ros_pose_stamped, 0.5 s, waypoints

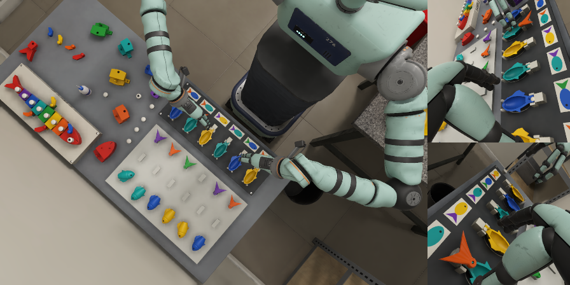R 473 -140 874, 3 7 -100, 2 100 7, 81, tips 13 -10 103, 20 89 104, 5 89 105. L 457 115 919, 0 1 -100, -51 86 1, 81, tips 12 10 103, 20 -88 105, 5 -89 105. Base. Camera 569 23 1838, -7 -6 -100, -67 74 0
right_pose: {position: {x: 0.4726, y: -0.1397, z: 0.8736}, orientation: {x: 0.012, y: 0.999, z: 0.036, w: 0.014}}
right_gripper: {position: 0.0806}
right_thumb: {thumb_x: 0.0130, thumb_y: -0.0101, thumb_z: 0.1034}
right_index: {index_x: 0.0202, index_y: 0.0888, index_z: 0.1044}
right_middle: {middle_x: 0.0052, middle_y: 0.0894, middle_z: 0.1052}
left_pose: {position: {x: 0.4568, y: 0.1153, z: 0.9192}, orientation: {x: -0.266, y: 0.964, z: 0.005, w: 0.001}}
left_gripper: {position: 0.0806}
left_thumb: {thumb_x: 0.0123, thumb_y: 0.0101, thumb_z: 0.1030}
left_index: {index_x: 0.0197, index_y: -0.0884, index_z: 0.1046}
left_middle: {middle_x: 0.0054, middle_y: -0.0895, middle_z: 0.1052}
base: {forward: 0.0000, left: 0.0000, turn_left: 0.000}

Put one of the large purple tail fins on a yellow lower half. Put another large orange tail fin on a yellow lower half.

right_pose: {position: {x: 0.5155, y: -0.1557, z: 0.8724}, orientation: {x: 0.211, y: 0.977, z: 0.024, w: 0.015}}
right_gripper: {position: 0.0564}
right_thumb: {thumb_x: 0.0131, thumb_y: 0.0070, thumb_z: 0.1048}
right_index: {index_x: 0.0201, index_y: 0.0723, index_z: 0.1051}
right_middle: {middle_x: 0.0051, middle_y: 0.0747, middle_z: 0.1052}
left_pose: {position: {x: 0.4936, y: 0.1249, z: 0.9077}, orientation: {x: -0.372, y: 0.928, z: 0.008, w: 0.002}}
left_gripper: {position: 0.0549}
left_thumb: {thumb_x: 0.0124, thumb_y: -0.0087, thumb_z: 0.1040}
left_index: {index_x: 0.0196, index_y: -0.0755, index_z: 0.1049}
left_middle: {middle_x: 0.0053, middle_y: -0.0748, middle_z: 0.1052}
base: {forward: 0.0001, left: 0.0000, turn_left: 0.000}
